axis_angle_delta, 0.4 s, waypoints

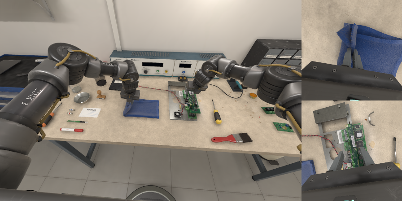R 726 -231 957, 41 1 -91, 3 -100 0, 51. L 642 173 919, 20 13 -97, 1 -99 -13, 7. Camera 130 5 1506, 67 5 -74, 7 -100 0

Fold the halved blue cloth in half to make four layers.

right position: 0.0 0.0 0.0
left position: -0.4 -8.0 -0.1; rotation: 0.89 -0.46 0.05 8.4; gripper: 0.6
